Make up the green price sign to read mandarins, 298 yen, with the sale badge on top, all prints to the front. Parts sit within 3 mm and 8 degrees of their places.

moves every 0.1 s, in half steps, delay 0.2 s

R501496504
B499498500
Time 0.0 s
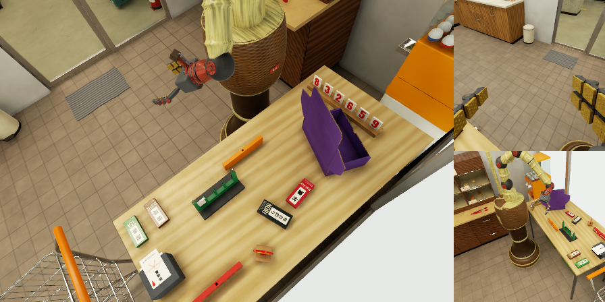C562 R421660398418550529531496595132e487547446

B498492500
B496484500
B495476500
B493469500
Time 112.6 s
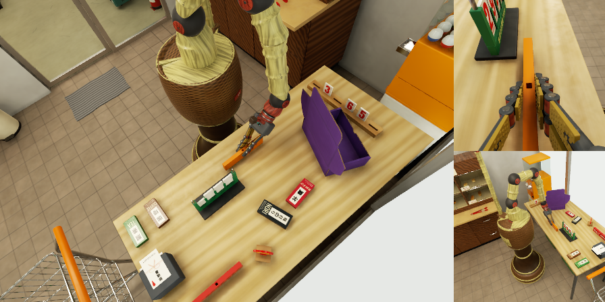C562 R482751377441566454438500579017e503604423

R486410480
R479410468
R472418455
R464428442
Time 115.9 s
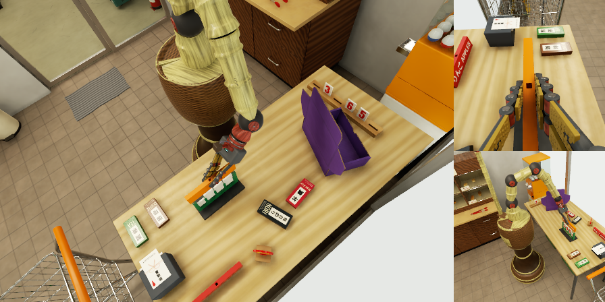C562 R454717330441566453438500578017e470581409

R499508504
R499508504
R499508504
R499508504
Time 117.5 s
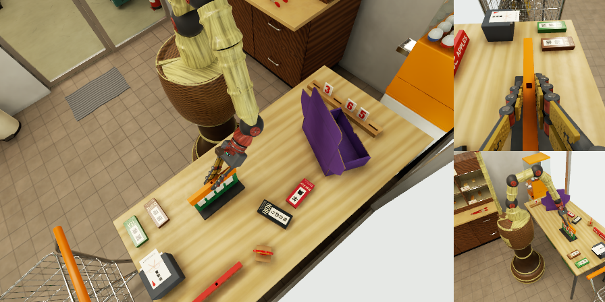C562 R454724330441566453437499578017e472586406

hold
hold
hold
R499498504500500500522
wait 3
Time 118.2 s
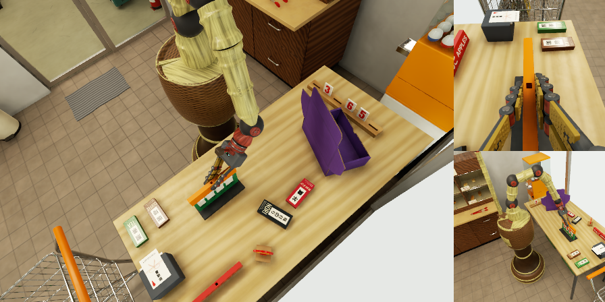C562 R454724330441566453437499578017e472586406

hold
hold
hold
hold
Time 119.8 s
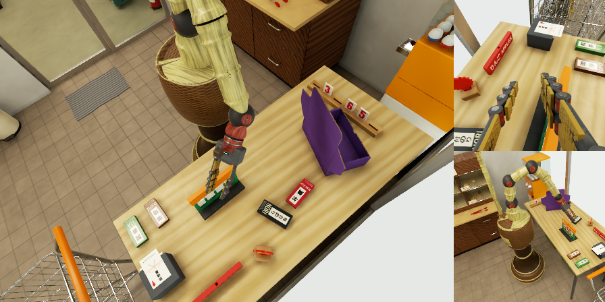C562 R462708316464568436412499548039e464574414

R522490461507460496500
R523492463507460496500
R521492463507460496500
R521494465506460499500
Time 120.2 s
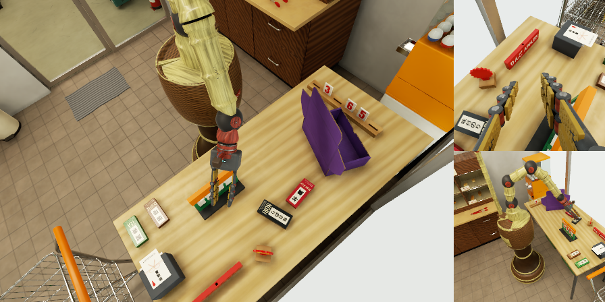C562 R467706307484572433403500523039e458573414

R521492465506460499500
R522496467504460499500
R521496465502460500500
R520500467502460500500
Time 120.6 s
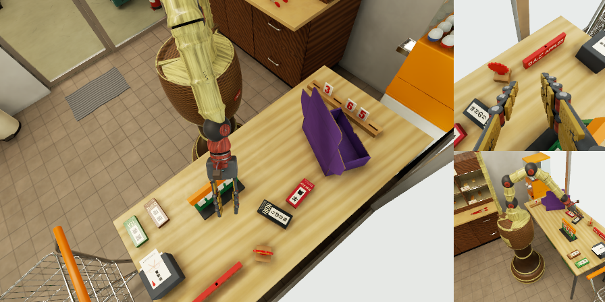C562 R472706299503576435400500495039e454575413

R520498467500460498500
R520500469498460498500
R520502469495460497500
R522502469493460495500
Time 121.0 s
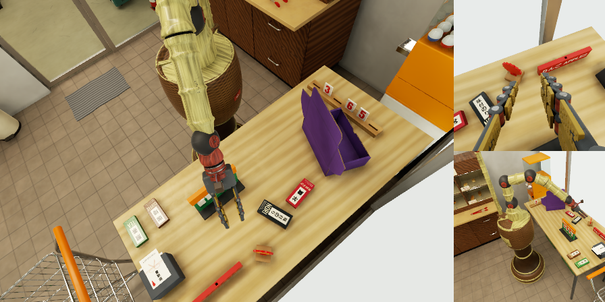C562 R476706292521577439405500468039e449586415

R522506469493460495500e487560468
R525506470493462493500e488540451
R525508470493462493500
R523510473492462491500
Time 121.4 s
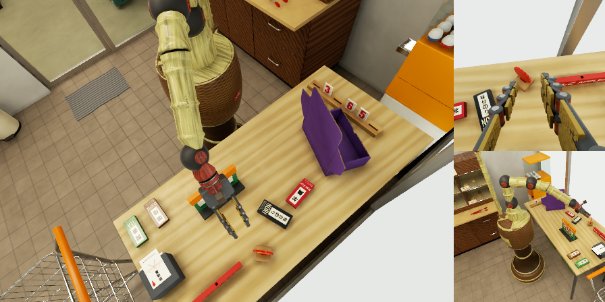C562 R480708285539574445418500443039e445601413

R521510473490462492500
R522512477492462489500
R522512477492462489500
R520516479494462491500
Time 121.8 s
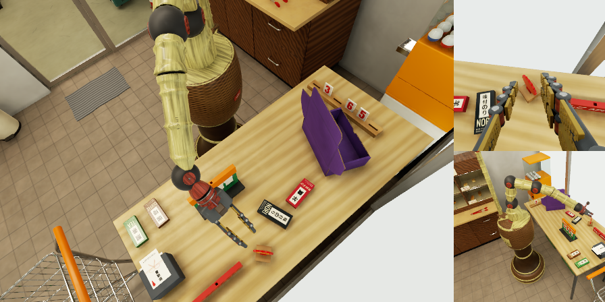C562 R485710279556569454436500423039e443609403

R518516480494462491500
R517520482496462493500
R515524485496462493500
R516532487499466494500
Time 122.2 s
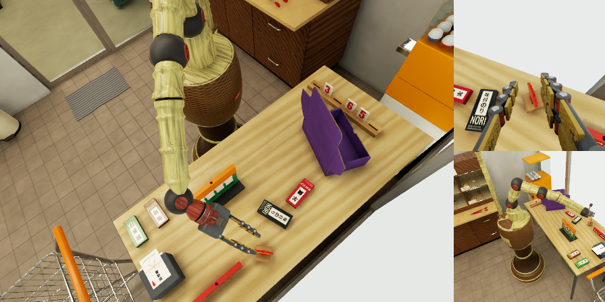C562 R489714274570564469459501409039e440621391

R516538489499470496500
R515538493498480498500
R512532500498490498500
R507516505
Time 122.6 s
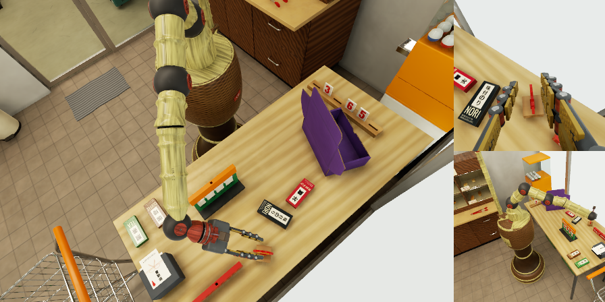C562 R493722271578562487482501402039e439636378

Re503484473
R498494502500500500500
R498496502
hold
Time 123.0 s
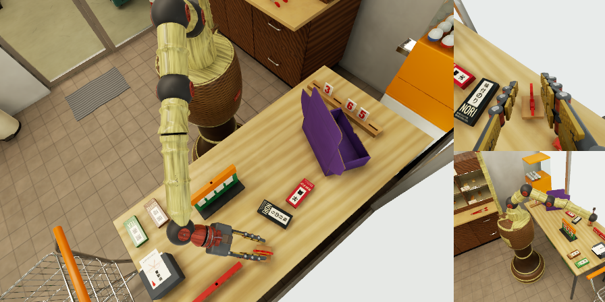C562 R494726271578561488485501401039e439641376

R500504502e501504487
R504520501e504510481
R506536501e505522476
R509554502500498500500e507534474
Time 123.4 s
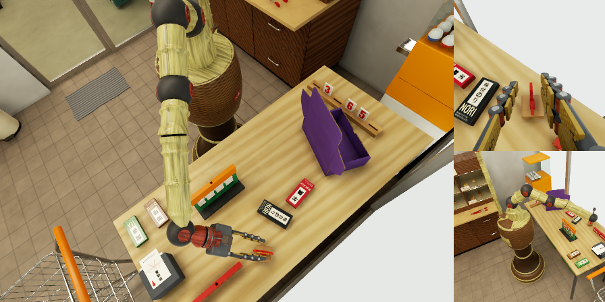C562 R494727270578561489485501401039e439641375

R508548498e507532474
R508536498
R505526503
R501510504498500502500
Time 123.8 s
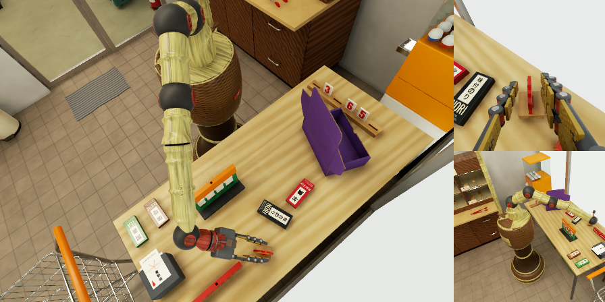C562 R496737269578561490486501401039e440645371

hold
hold
hold
R501496504500500500460
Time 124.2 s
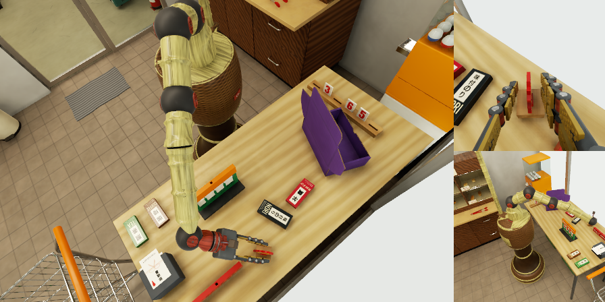C562 R496740269578562489486501401039e441647370

hold
hold
hold
hold
hold
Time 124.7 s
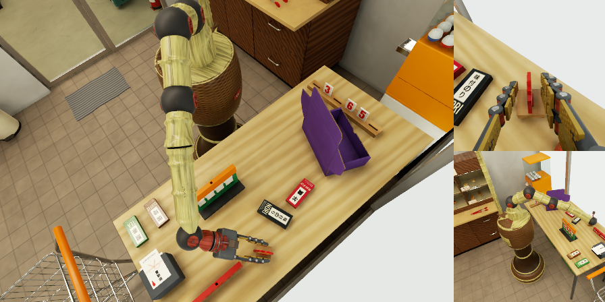C562 R497740269578562490486501401039e441647370

hold
hold
hold
hold
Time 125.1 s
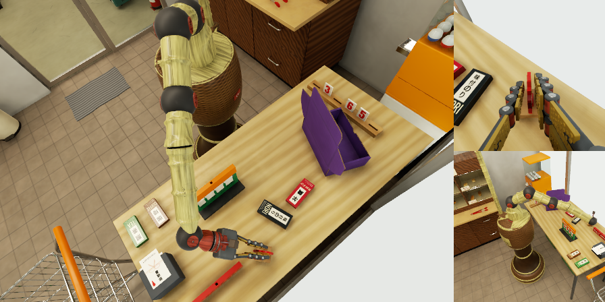C562 R497740269578562490486501401013e441647370

hold
hold
R498492502
R498474502
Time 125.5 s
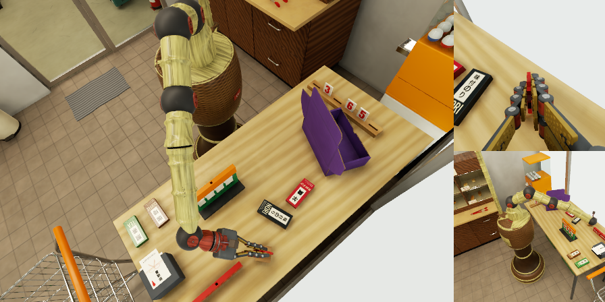C562 R497740269578562490486501401005e441647370

R498446502
R500418502500502500500
R503406504500504500500
R508402498500512500500
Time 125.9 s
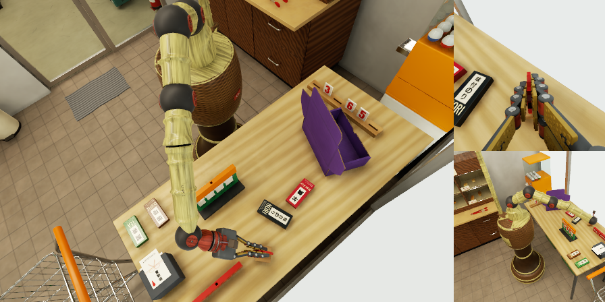C562 R497736269578562489486501401005e441643370

R511404494500522500500
R514424489500530500500
R512448487500534502500
R508474488502538502500
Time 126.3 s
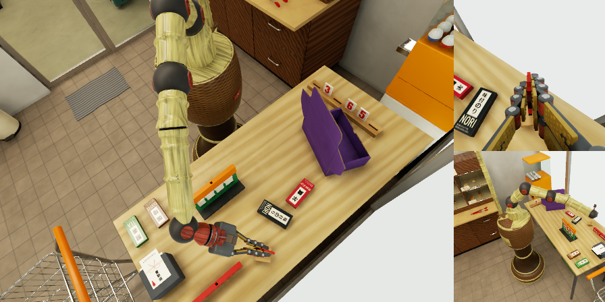C562 R498717268576562482477500403005e442627375

R501486487500540502500e518472529
R494494493500540502500e517478531
R491494496501540504500e517480531
R485490499501540504500e519478531
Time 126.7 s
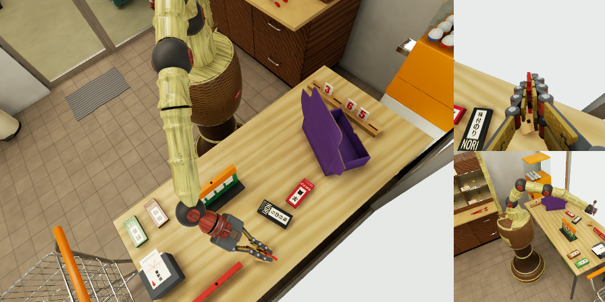C562 R500711265569563464453501412005e445616382

R482492504503540504500
R479494508502538502500
R476494511502538502500
R472496514503540504500
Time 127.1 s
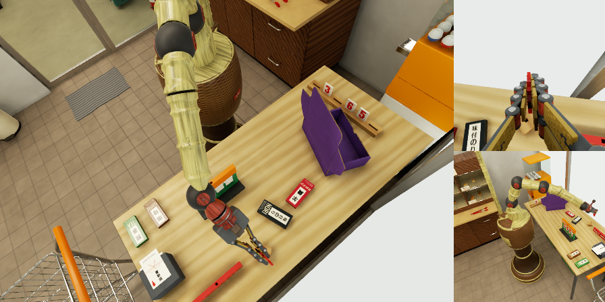C562 R497710264555565447430501428005e448611390

R473492518503540504500
R470492523502540502500
R469492529502540502500
R466490532502540502500
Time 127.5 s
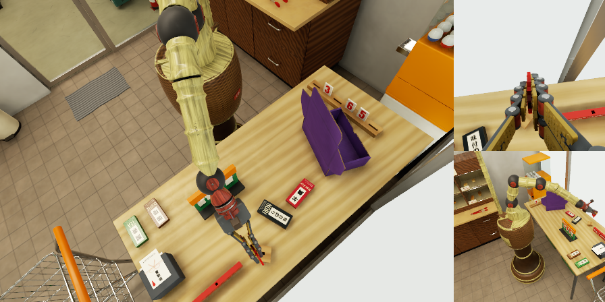C562 R492710266538567436413501450005e451605397

R464488534500540502500
R463488540500540500500
R462488545500540500500
R463484548500540500500
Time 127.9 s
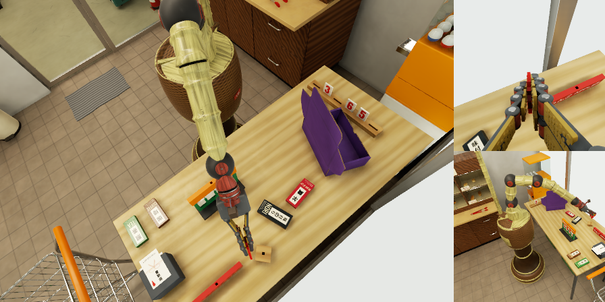C562 R485709272518568429403500476005e454600404

R461484549498540500500
R462482555498538502500
R459482558496540503500
R460478561496540501500
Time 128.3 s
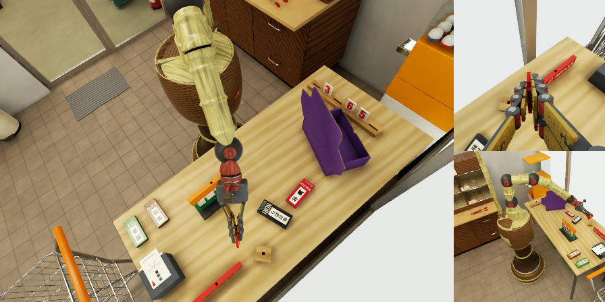C562 R477707281498567426400501504005e456596412

R459480568496540501500
R462476571496540503500
R461480576498540502500
R461478579496540503500
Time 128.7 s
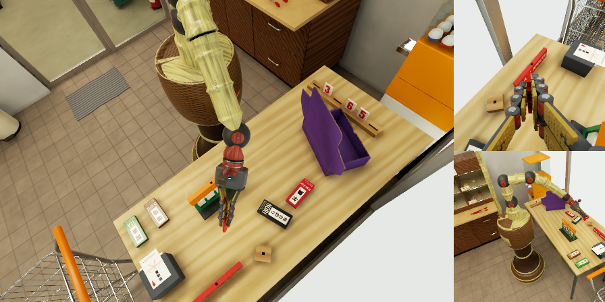C562 R469703293477565427405501530005e457593420

R462480583496540503500
R465480589498540502500
R468484592500540502500
R473488587500536502500
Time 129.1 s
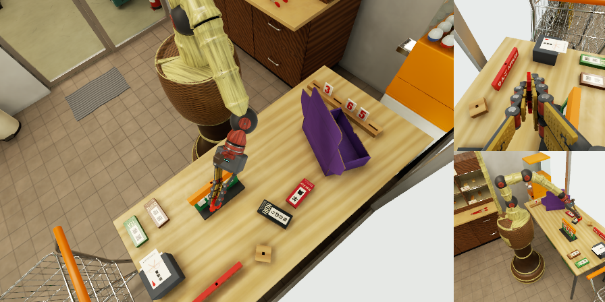C562 R461700308457563435416501555005e458589427

R478494580500532502500
R484502559500524502500
R491510537500516500500
R497512517
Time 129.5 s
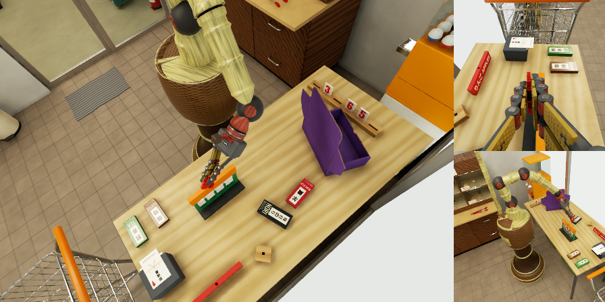C562 R455698326442562447432500574005e459586432

R499508506
Re507498486
hold
hold
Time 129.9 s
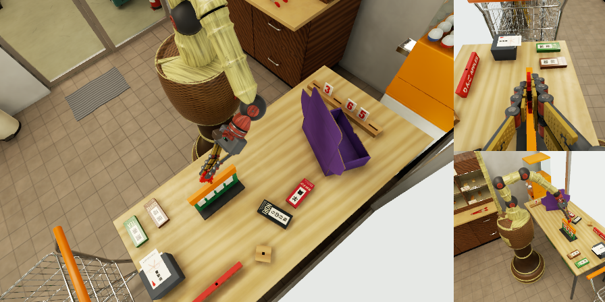C562 R454700330438562451438500578005e460587432

hold
R500498502
R500502500
R498506500
R498506500
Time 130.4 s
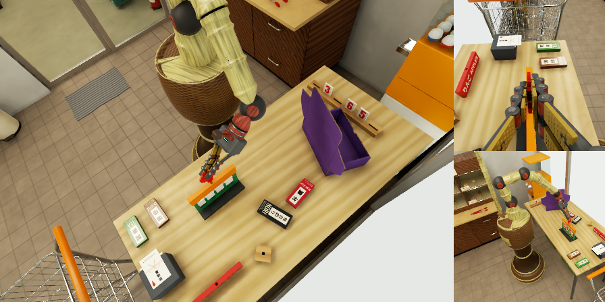C562 R454700330438562451438500578005e460586431

R498506502
R498506502
R499508504
R499508504
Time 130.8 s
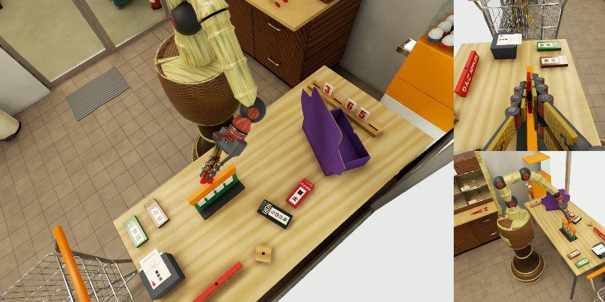C562 R454702330438562451438500578005e461587430

R499508504
R498508502
R498506502
R498504502
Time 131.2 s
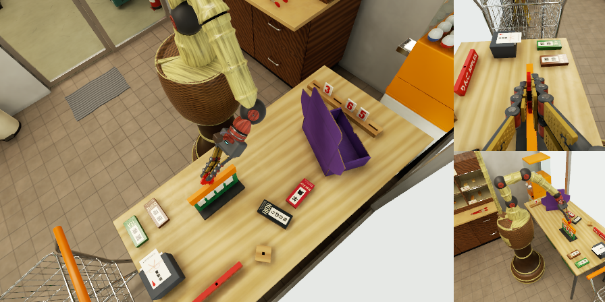C562 R454705330438562451438500578005e461589429

R499502504
R499502504
R501502504
R500504502
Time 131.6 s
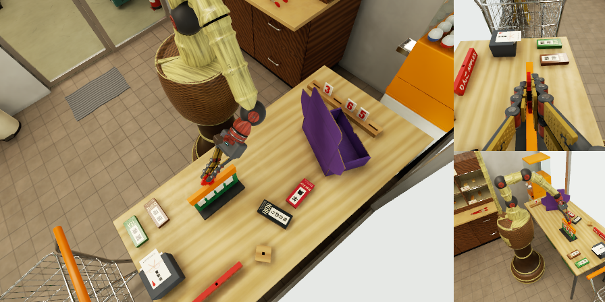C562 R454706330438562451438500578005e461590429

R500506502
R498496502
hold
hold
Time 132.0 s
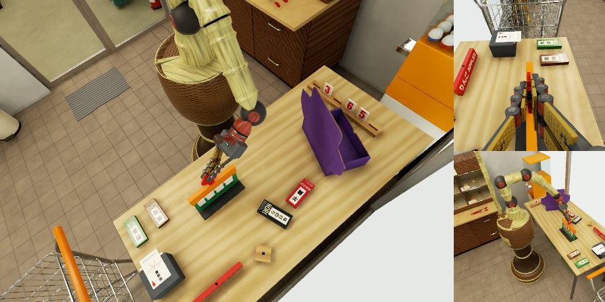C562 R454706330438561451438500578005e462590428

hold
hold
hold
R499496504500500500540
R501496504500500500540
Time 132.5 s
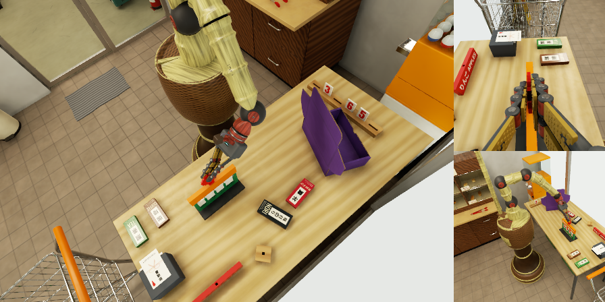C562 R454706330438562451438500578005e461589429

R501496504500500500540
R498496502500500500540
R498498502500500500540
R498498502500500500540
R498496502500500500534
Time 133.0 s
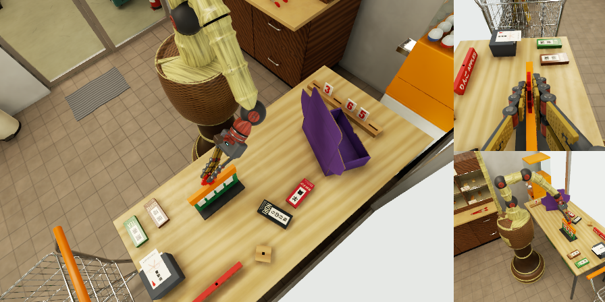C562 R454706330438562451438500578014e461589429

hold
R499496504
hold
hold
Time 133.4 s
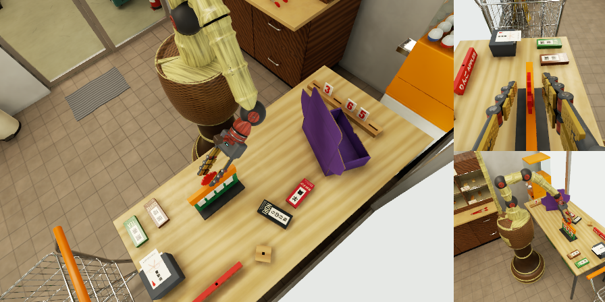C562 R454706330438562451438500578048e461589429

hold
R503484505
R511460512
R512436528
R508422547
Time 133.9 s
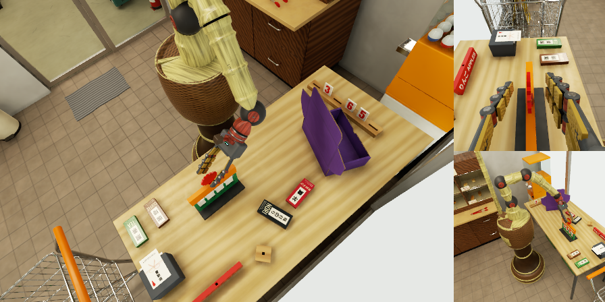C562 R454706330438562451438499578056e461589429

R497424566500502500500
R482434581
R473450587
R470462584
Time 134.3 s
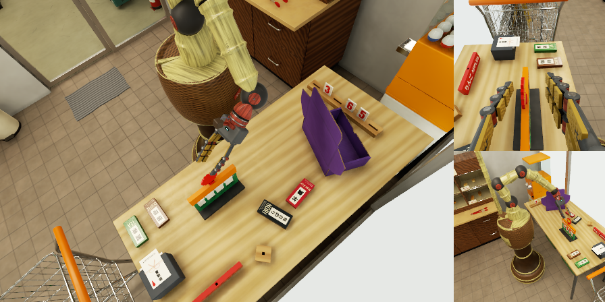C562 R456692338439562451438500578056e458580439

R475474568
R482484551
R490492529
R495496513
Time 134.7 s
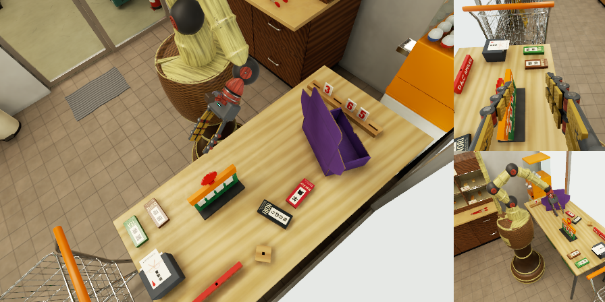C562 R451684355439562451438500578056e450573454

hold
hold
hold
hold
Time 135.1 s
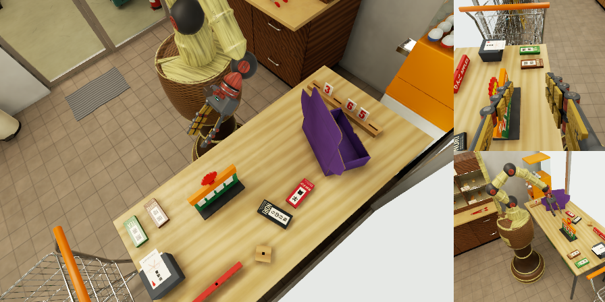C562 R449684358438562452438500579056e449572456

hold
R496498501
hold
hold
hold
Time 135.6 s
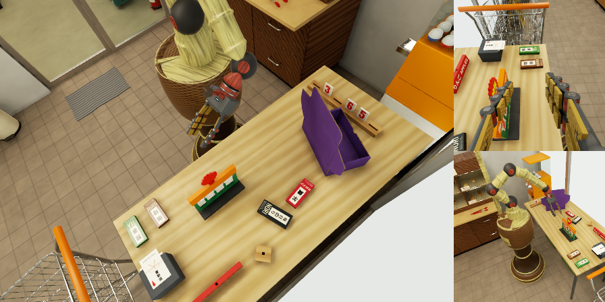C562 R449684358438562452438500579056e449572456

hold
hold
hold
hold
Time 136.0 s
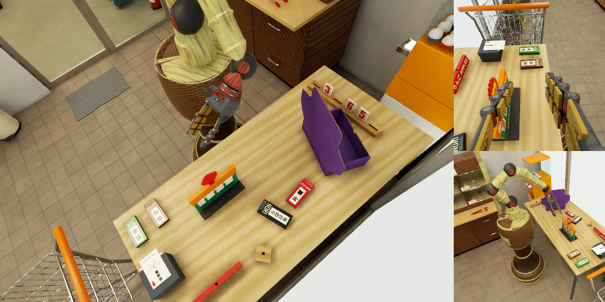C562 R449684358438562452438500579056e449572456

hold
hold
hold
hold
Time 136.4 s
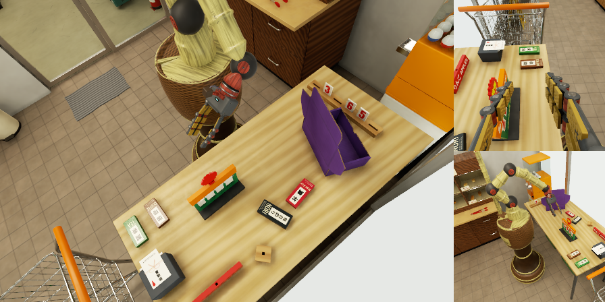C562 R449684358438562452438500579056e449572456

done
